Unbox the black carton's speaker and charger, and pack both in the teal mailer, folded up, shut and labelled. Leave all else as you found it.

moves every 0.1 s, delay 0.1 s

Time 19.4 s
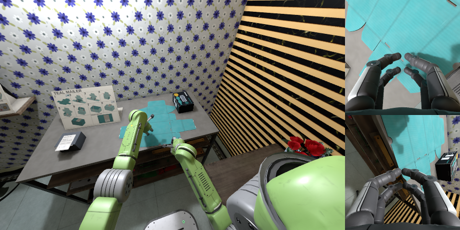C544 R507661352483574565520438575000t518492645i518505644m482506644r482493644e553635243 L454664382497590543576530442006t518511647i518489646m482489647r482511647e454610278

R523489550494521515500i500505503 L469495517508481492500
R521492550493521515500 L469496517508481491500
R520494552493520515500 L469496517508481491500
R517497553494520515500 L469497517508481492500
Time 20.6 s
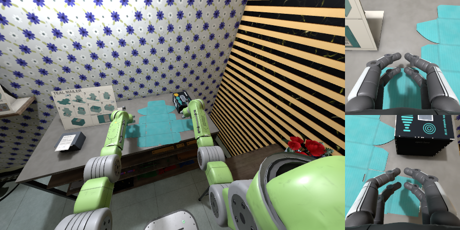C544 R528663419484582555595497531006t518489646i518511647m482510646r482489646e543618305 L415666406483576563597502524006t518511647i518489646m482489647r482511647e440607289

R496525519e498492517 L490518508e494497516
R496521505 L498515499
R497518499 L501513496
R499510496 L502507492e500509497
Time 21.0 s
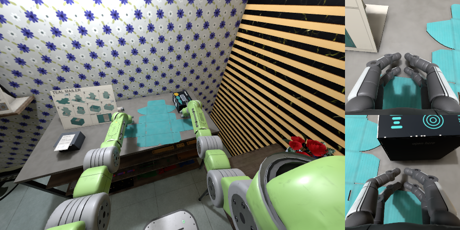C544 R528672427484582555596500527006t518489646i518511647m482510646r482489646e543613315 L411673409481575564596500528006t518511647i518489646m482489647r482511647e438604295

R500507491 L503505484e503519485
R500503488e500511491 L504504478
R500503486m500501501 L504504476
R501503487 L504504476
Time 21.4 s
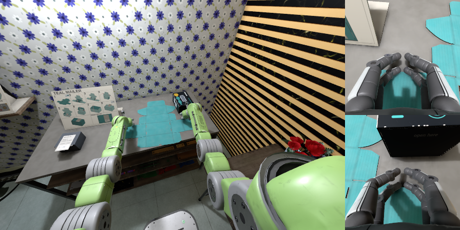C544 R528675425484581556596500527006t518489646i518511647m482510646r482490646e543616313 L412674405481574564596500528006t518511647i518489646m482489646r482511646e439612290

R501503487 L504504476
R501503487r500498501 L504504476
R501503486 L504504477
R501503487 L504504477
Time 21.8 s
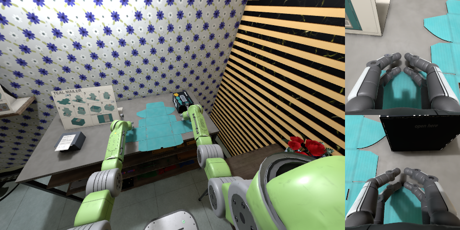C544 R529674421484581556596500527006t518489646i518511647m482510646r482490646e543620309 L414674396481574565596500528006t518511647i518489646m482489646r482511646e441619280

R501503487m500501501 L505504477
R501503487 L505504477
R501503487 L504504477m500499501
R501504487r500498501 L504503476r500501501
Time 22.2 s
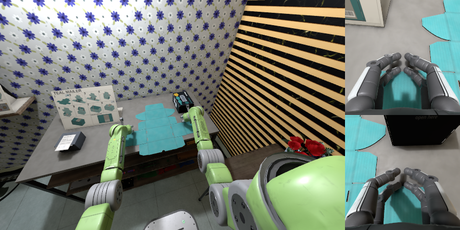C544 R529674416484581556596500527006t518489647i518511647m482511647r482489646e543623304 L416674387481574565596500528006t518511647i518489646m482489646r482511646e442623272

R501503487i500501500m500502500 L504503476t500499500
R499491486500498498500t500494500i500506500m500508500r500492501 L504494483499503500500t500495500i500504500m500505500r500495500
R497472485501494495500t500489500i500511499m500515499r500485500 L503480493500508501500
R494463478504489491500i500510500m500511500r500488500 L505472501501514502500t500495500i500505500m500506500r500494500
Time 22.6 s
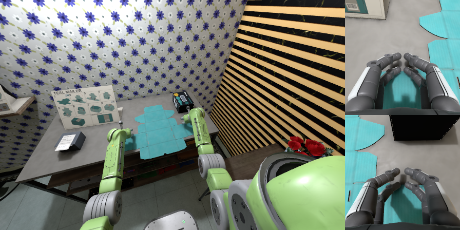C544 R530672411485582556596498529011t518486647i518513647m482514647r482485647e544625300 L417672379483574565597501525002t518509647i518491647m482491647r482509647e444626263

R491471466505483487500m500506500r500494499 L509477503502520503500t500499499i500501499m500502499r500498499
R489482456506480485500m500501500r500499500 L513485503502523504500t500490495i500514494m500514493r500486493
R489487454507479484500i500501500r500501500 L515491503502524504500t500479488i500529483m500530482r500471482
R489490453507479483500r500501500 L516494504502524503500t500478487i500531481m500532480r500469480
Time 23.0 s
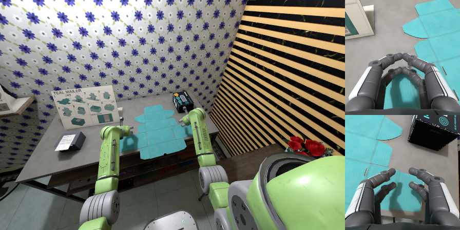C544 R526661397486580559584478550028t518478647i518522647m482523647r482477647e543627287 L422664381499572569600505496000t518505646i518494646m482494646r482506646e442625263

R489492454507479483500 L517495505502524503500t500485493i500521489m500522488r500478488
R488496453506479484500 L518495505502524503500t500493496i500511495m500511494r500488494
R488499453506479484500 L517495504502524504500t500499499i500502499m500503498r500497498
R488502453507479484500 L517496503502524504500t500499499m500502499
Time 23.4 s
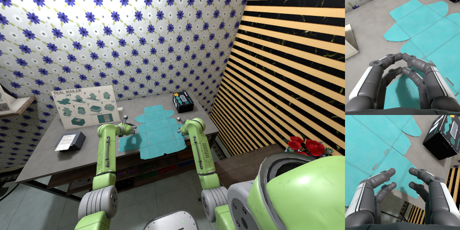C544 R522658378486577563558455568028t518478647i518522647m482522646r482477647e544632268 L430662383519571568592511463000t518505646i518494646m482495646r482506646e440623266

R487505453507479484500 L517496504503524503500i500502499
R486506453506479484500 L518497504502524503500t500498499r500497499
R486507454506479483500 L517498504502524504500m500503498
R486507454507479484500 L517499504502524504500
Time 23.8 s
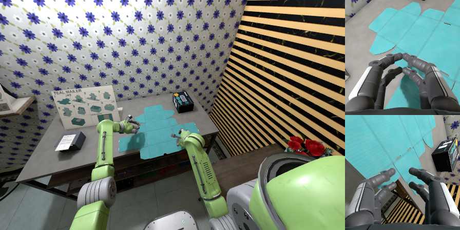C544 R516660359485574566523438575028t518478647i518522647m482522646r482477647e548634249 L438661386538570560573517434000t518506646i518493646m482494646r482507646e437620273

R487507454507479484500 L517500504502524503500r500496498
R486507453506481486500 L517500504502523503500
R485508452505485489500 L517501503502523504500
R481514456503490493500 L515501503502521504500
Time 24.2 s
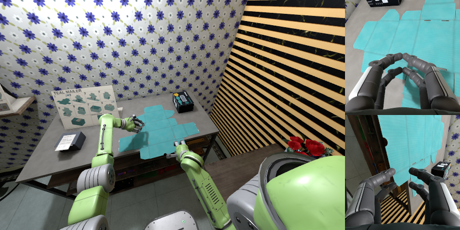C544 R510663340482571568488430570028t518478647i518522647m482522646r482478647e558632233 L445661387553571547546523414000t518506646i518493646m482493646r482506646e435614283

R475523461 L512500502502516502500
R470532472 L507500501501509501500r500497499
R466538483
R473530492
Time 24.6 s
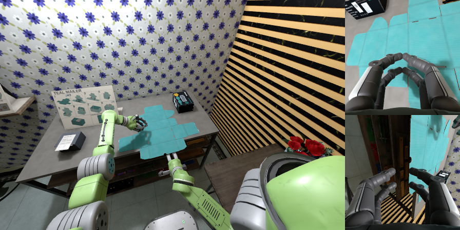C544 R499674326481570568480429568028t518478647i518522647m482522646r482478647e571631233 L450662388559572537527526407000t518506646i518493646m482493646r482506646e433608291

R487514496 L499500498500500500500
L500499498
hold
hold
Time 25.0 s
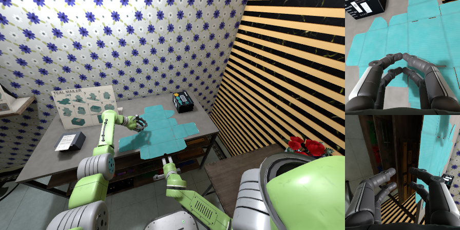C544 R494679324481571568480429568028t518478647i518522647m482522646r482478647e570634239 L450662388559572537527526407000t518506646i518493646m482493646r482507646e434608291

hold
hold
R500500500 L499500500
R500500500
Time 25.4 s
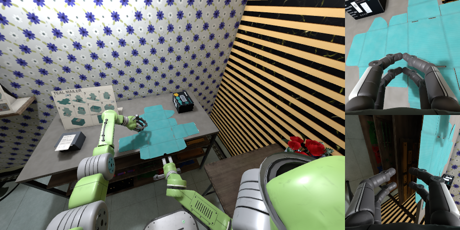C544 R494679324481571568481429568028t518478647i518522647m482522646r482478647e570634238 L450662388559572537527526407000t518506646i518493646m482493646r482507646e433608291

hold
hold
R496499511 L502500500
R493499522 L504500500
R492499528 L504501501
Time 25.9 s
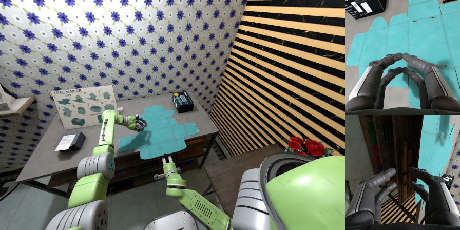C544 R493680326481571568480429568028t518478647i518522647m482522646r482478647e568634239 L450662388559572537527526407000t518506646i518493646m482493646r482507646e433608291

R492499527 L504501501
R492499527 L504501500
R493499527 L505501500
R493499526 L505501500
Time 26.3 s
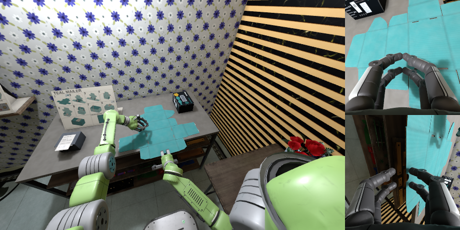C544 R490679337481571568480429568028t518478647i518522647m482522646r482478647e559637243 L451663389559572537527526407000t518506646i518493646m482493646r482507646e434608291

R493499524t500503500i500497500m500498500r500503500 L505501500
R495499515t500505500i500495500m500495500r500505500 L505501500t500497499
Ri500495500r500505500 L505502500
Rt500499500i500495500m500495500r500505500 L504502500
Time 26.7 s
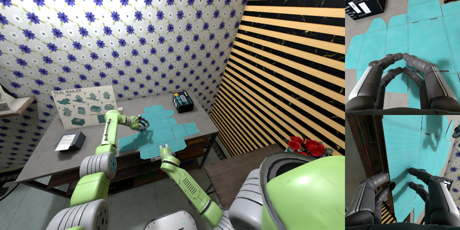C544 R487679348481571568481429568024t518480647i518520647m482521646r482480647e552638249 L453664389559572537527526407000t518506646i518493646m482493646r482507646e435608292

Rt500497500i500495500m500495500r500505500 L504502499
Ri500494500m500495500r500505500 L503502500
Ri500494500m500495500r500505500 L503504500
Ri500494500m500495500r500505500 L503504500
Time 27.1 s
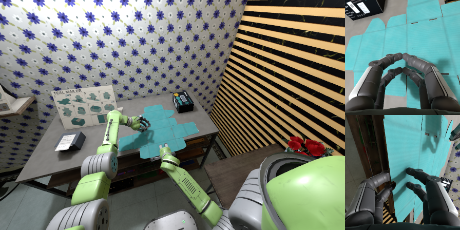C544 R487679348481571568481429568020t518479647i518515647m482515646r482485647e552638249 L455665390559572537527526407000t518506646i518493646m482493646r482507646e436609292

Ri500499499m500495500r500505500 L503504499
Ri500500499m500498500r500501500 L502504499
Rt500505499i500491497m500494498r500507497 L501504499m500504499
R502500493t500509497i500486495m500487494r500513494 L501504500
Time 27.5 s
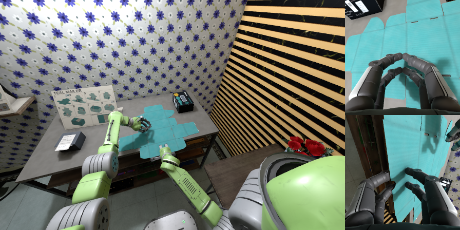C544 R487679348480570568481429568019t518478647i518513647m482513647r482488648e552638249 L456667390559572537527526407000t518506646i518493646m482493646r482507646e436609293

R504500485t500512496i500481492m500482492r500518492 L501504499
R506502481i500480491m500482492 L501503499
R507503480i500481491m500483492 L501502499
R507503480 L501503499
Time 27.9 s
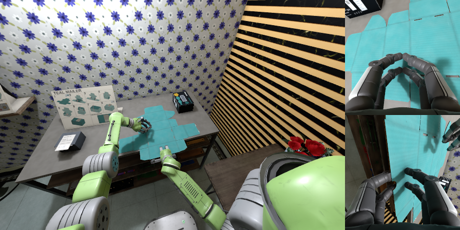C544 R488678344480570569481428567012t518484645i518512647m482512647r482491646e555638246 L456669390559572537527526407000t518506646i518493646m482494646r482507646e436609293

R506503480 L500504499
R506504481i500482492 L500504499
R506504482 L500503499
R504503487
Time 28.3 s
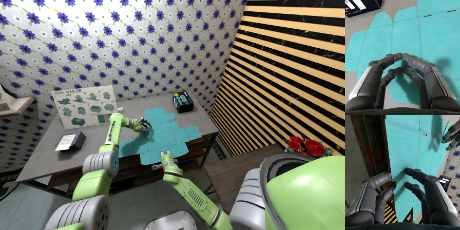C544 R490678337480569569481428567011t518485645i518512647m482511646r482491646e561636242 L456671390559572537527526407000t518506646i518493646m482494646r482507646e436609294

hold
hold
hold
Rt500511495i500475487m500477488r500521488 L500502500
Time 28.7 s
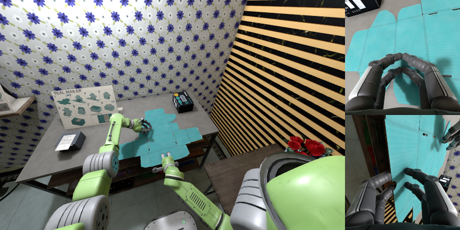C544 R491679334480569569481428567010t518485645i518511647m482511646r482491646e563636241 L456671390559572537527526407000t518506646i518493646m482494646r482507646e436609294

Rt500512495i500474486m500476487r500523487 L500505501
Ri500473486m500475487r500524487 L500507502
R501503498i500473486m500475487 L499506502
R501499499496500498500t500508497r500523487 L499507501t500498499
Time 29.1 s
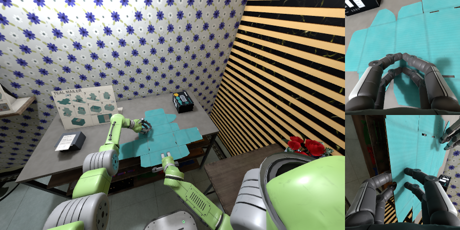C544 R491678334480569570481427566007t518488643i518511646m482511646r482492645e563636241 L456673391559572537527526407000t518506646i518493646m482494646r482506646e436608295

R500492500495500498500i500472485m500474486 L499509500
R499480503494500498500i500473485 L499509500
R498469507492500497500i500475486m500477487r500524486 Lm500504498
R497461511492500497500i500477488m500479489 L500508498m500504498
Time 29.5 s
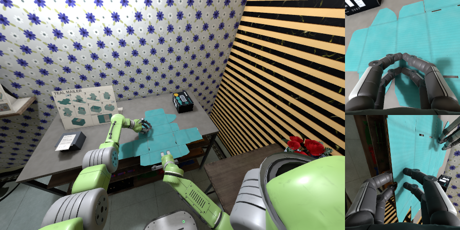C544 R491674335481571567481430569003t518489643i518508646m482508645r482491646e560635243 L456674393559571537527526407000t518506646i518493646m482493646r482505644e435607298

R495457515492500497500i500480489m500482490
R494457519493500498500m500483491
R493458523493500498500t500507497i500482490r500526485 Lr500500501
R491460527493500497500
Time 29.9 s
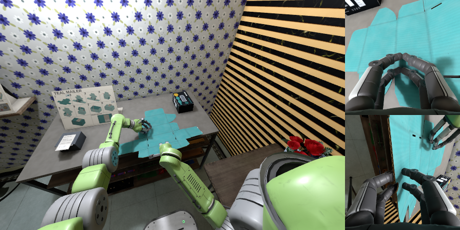C544 R489657340483579559479438576000t518489643i518505644m482505644r482491645e550632251 L455674393559572537527526407000t518506646i518493646m482492646r482504644e435606298

R490463531493500497500r500525486 Lm500504498
R489466535493499498500r500524486
R489470537493499498500r500523487
R488476539494500498500 Lr500501501
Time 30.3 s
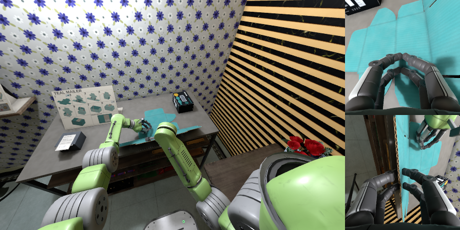C544 R486642352486585551477447582000t518491642i518505644m482505644r482492645e537625267 L455674393559572538527527407000t518506646i518493646m482491646r482504644e435607298

R487481541494500498500
R488489535495499499500
R490497529496499499500t500504499m500482490
R491502525497499499500
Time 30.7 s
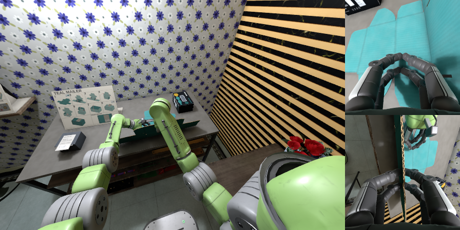C544 R482634368488590543476456586000t518492642i518505645m482506645r482493644e526614285 L455674393559572538527527407000t518506646i518493646m482491646r482503643e435607298

R492505524497500499500i500481489 L498504497r500502501
R493508520t500503499m500481489 L485491501498500501500t500500499i500501499m500502499r500505502
R494509516499499500500m500480489r500521489 L470476504497500501500t500504500i500497500m500497500r500509503
R495510513499499500500 L462463505497500501500t500506500i500495500m500494500r500510502
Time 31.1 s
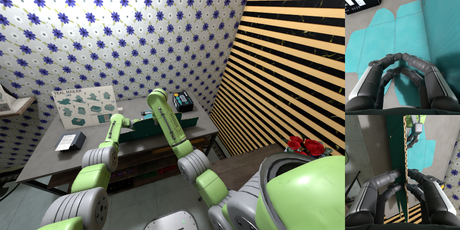C544 R479632378489591539476459588000t518492642i518505645m482507645r482494643e522608294 L453673393558572537527526407000t518506646i518493646m482491646r482505644e434605298

R495510512498499499500 L462460499497500502500i500495501m500494501r500507502e482480505
R496511512 L462460493498500502500m500497501r500503501e484492497
R496511512 L463461488498499502500
R496511513499500500500m500479488 L464461485497499502500m500501500r500499500
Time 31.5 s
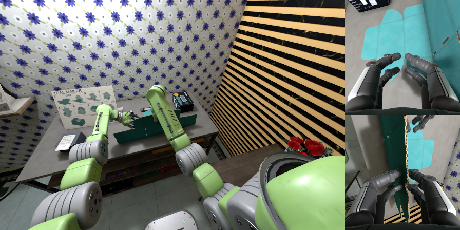C544 R477632383490592537475461589000t518492642i518506645m482508645r482494643e520605299 L437658393557575534526523406008t518512646i518488647m482486646r482514647e427598299

R495512514498500499500i500480489 L466462481497500502500t500499501i500501500
R495513516498499499500t500502500m500478488 L470467473497500501500m500502500r500498500
R495514517498499500500 L475474463497500501500t500499500
R496514517498500500500 L481481454497500502500
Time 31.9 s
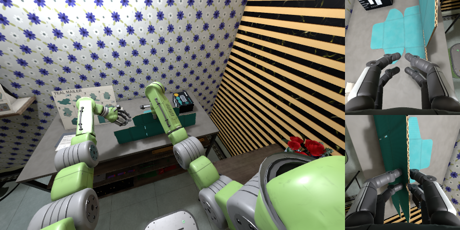C544 R475632389491593535475464590000t518492642i518506645m482508645r482494643e517601305 L423642384554577533527521406007t518512647i518488647m482487647r482513647e421595294

R496515517498500499500i500479488m500477487r500520490 L486487449497500502500
R496518519498499499500 L489490447497501501500m500501500r500499500
R496521520497499499500e497500510 L491491450497501501500e503499468
R497523516 L495495468
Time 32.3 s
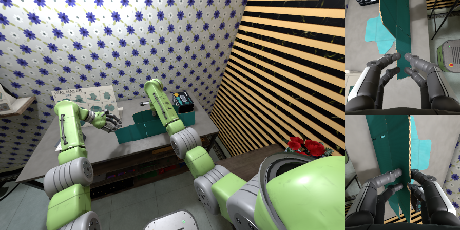C544 R473635397491594532475467591000t518493642i518507645m482509645r482493643e515596312 L416636364551580531527519406006t518511646i518489647m482488647r482512647e422599279

R499524511498499499500
R500524508 L502500499
R501520505499500500500r500521489
R503504494502500501500t500503499i500481489r500520490
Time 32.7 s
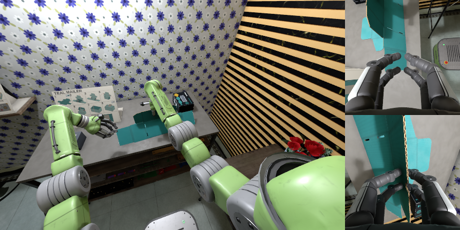C544 R472642403492596528474471592000t518491642i518505645m482508645r482494643e513594318 L414635356551581529527517405006t518511646i518489647m482489647r482511647e423599273

R508493480503500501500
R511488468504500501500m500476486
R512487461504500501500r500521489
R512491456505500501500
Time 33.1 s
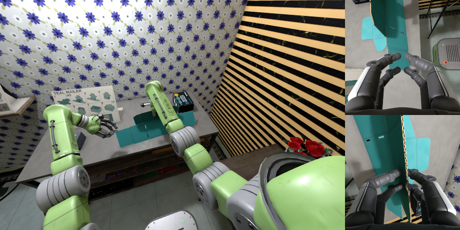C544 R474638397491594531474467591000t518491642i518505645m482508645r482494644e515599311 L414635356551581529526517405006t518511646i518489647m482489647r482511647e423599273

R513496454505500501500
R513502452505500501500
R513507452504500501500
R513511453504501501500t500505498i500483491m500478488
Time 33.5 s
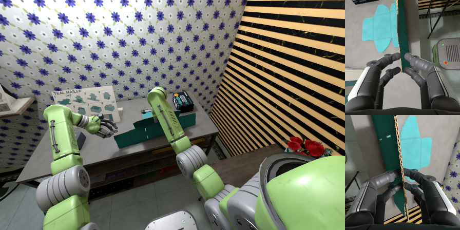C544 R478634379488591539475459588000t518490643i518504644m482507644r482494644e522609295 L414635356551581529526517405006t518511646i518489647m482489647r482511647e422599273

R512515453504500501500i500484492m500479488
R513519455504500500500i500486492
R513523457503500500500i500486493m500480489r500522487 L503502500
R512526460503500500500t500507497r500523487e524523461 L518510501498500501500
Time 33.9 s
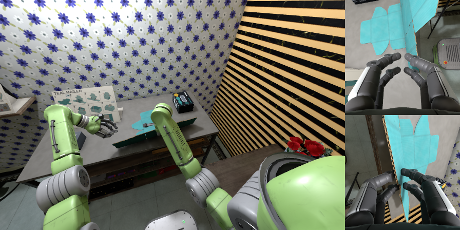C544 R483638361487588546476453585000t518489643i518503643m482506644r482493645e531619276 L414635356551581529526517405006t518511646i518489647m482489647r482511647e422599274

R511530463503500501500 L534519502497499501500
R511534468503500501500i500487493r500523487 L542523503496499501500
R510535472503500500500t500508496m500482490 L542523504496500501500
R508539474503500500500i500487494 L543525504495500501500
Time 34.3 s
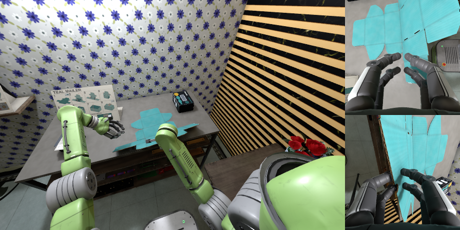C544 R488647346485585550477448582000t518488644i518503643m482506644r482492645e542626260 L425640357550582526527514405006t518511646i518489647m482489647r482511647e428602273

R507541478503500500500 L542525505496500500500
R506540482503500500500r500525485 L542523507496500500500
R504536485502500500500 L541523509496500501500
R503530490501500500500t500509496m500483491 L541522511496500501500
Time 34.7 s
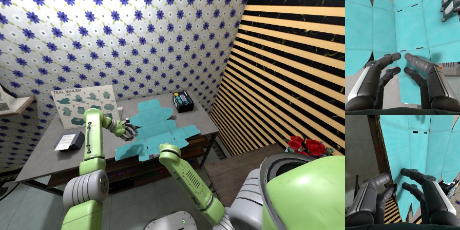C544 R490664337484582554477443579000t518488644i518504643m482506644r482491646e552631249 L443651360550584520527507404006t518511646i518489647m482489647r482511647e436607274

R503524494 L541523512496500501500
R502521495i500487494 L537526512496499501500
R502520496t500511495i500487495 L531529510497499500500
R501516497i500481490m500481490r500524486 L518520506498500500500
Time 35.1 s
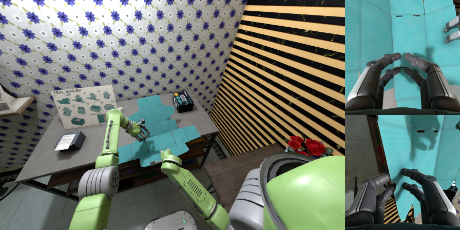C544 R491673335484581557478441577003t518486645i518505643m482506644r482490646e556633246 L459661365548586514527501404006t518511646i518489647m482489647r482511647e442609280

hold
hold
hold
hold
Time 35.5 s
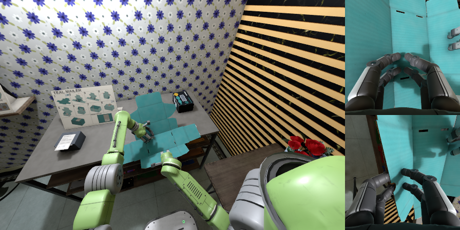C544 R491676334484580558478440577003t518485645i518504643m482506643r482490646e556633245 L464667366548587513527499404006t518511646i518489647m482490646r482511647e444609282

hold
Lm500498500
hold
Lm500497501
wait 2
R499501499496502500500t500511495i500483492m500483492r500523488 Lm500497501
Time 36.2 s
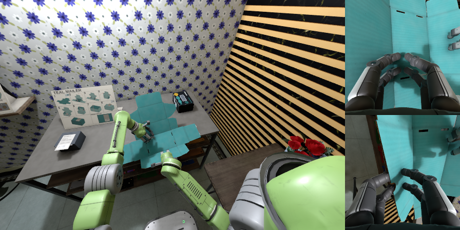C544 R491676335484580558478440577003t518485645i518504643m482506643r482490646e556633245 L464666366548587513527499404006t518511646i518489647m482490646r482511647e444609282

R497497498496504500500t500510495i500484492r500522488 L499501500
R495493498497505499500t500509496i500485493m500485493r500521489 L496509497
R494490499497505499500i500486493r500520489 L494517493m500501500
Rt500508497i500486494m500486494r500520490 L496518494
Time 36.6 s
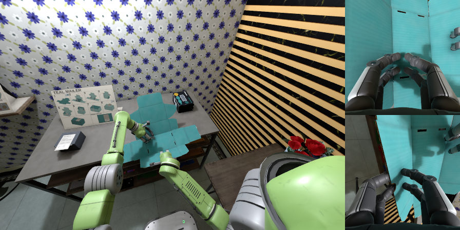C544 R490674334487581558481441578002t518486644i518504643m482506643r482490646e555633246 L463668366548587513527499404006t518511646i518489647m482487647r482511647e443610282

R498497500t500507497i500487494 L498515497
R499495503495501498500m500487494r500520490 L499511499
R497492507491500496500r500519490 L500510498
R496486513488499493500 L500510498
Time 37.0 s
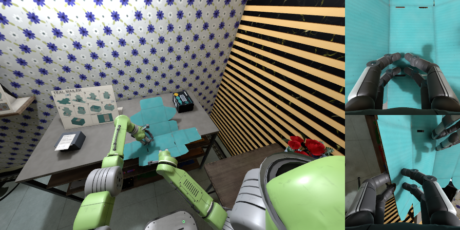C544 R489672334489582556483443580002t518486644i518504643m482506644r482490647e553633249 L462673366548587514527500404006t518511646i518489647m482489647r482511647e443612281

R494482518486498492500
R492482523486497493500i500488495m500489495r500520490
R491484526487497495500i500489495m500491495
R490488528488497496500i500490496r500519491 Lm500501500
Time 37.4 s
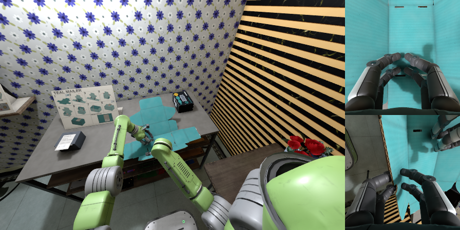C544 R488667339495590543477457587000t518487644i518502642m482503643r482489646e541629261 L462673366548587514527501404006t518511646i518489647m482489646r482511646e443612282

R490493529488497497500
R490500529488497497500t500505498i500490495m500490495
R492504525490497497500t500503499i500492496m500492496r500514494 Lr500501501
R497503508493499498500t500501500i500496498m500496498r500504499 Lm500502501
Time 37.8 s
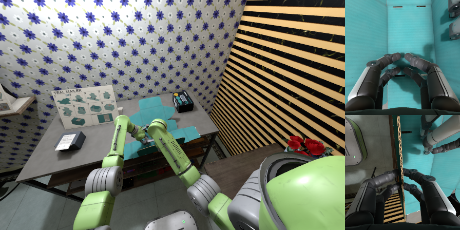C544 R484663351500597524471477593000t518489643i518503644m482505643r482491645e529622277 L461673366547587514527501404006t518511646i518489647m482488646r482510646e443613282

R503501490496501499500t500499500i500499499m500499499r500499501 Lm500502501
R506500480498502499500t500498500r500498501 Lm500502501
R506500478498503500500 L501510496
R506490482495501505500 Lr500501502
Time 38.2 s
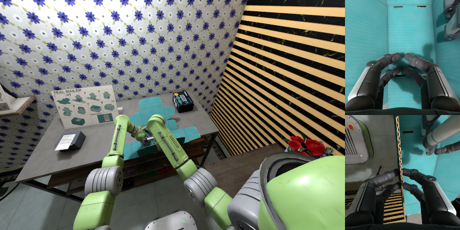C544 R485663349503599517472485595001t518487643i518504643m482505643r482488646e528619278 L462673366548587514527501404006t518511646i518489647m482489646r482511646e443612281

R506480487492499511500e510492496
R506473490490498514500t500501500r500502499e511490502
R508472493489499515500e511486502 Le500502500
R516479505493502517500t500502500
